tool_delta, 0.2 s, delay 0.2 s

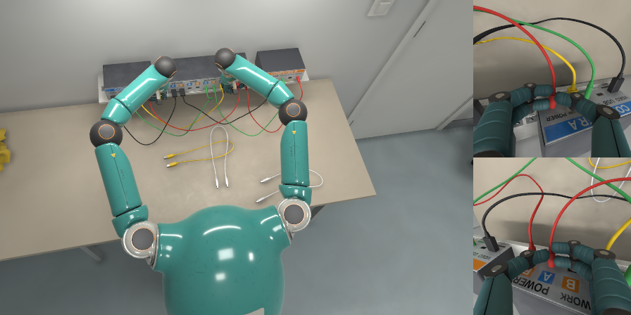R 119 1156 893, 29 93 21, -92 33 -21, 3, tips 0 -12 130, 12 7 130, -12 9 132. L -225 1156 824, -35 93 14, -93 -32 -19, 3, tips 0 12 130, 12 -7 130, -12 -10 131. Base. Camera 1347, 9 89 45, 100 -10 0

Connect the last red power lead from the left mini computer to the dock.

R500500500500500500521t500491499i500514500m500512498 L500500500500500500520t500509500i500487500m500491500 B500500500
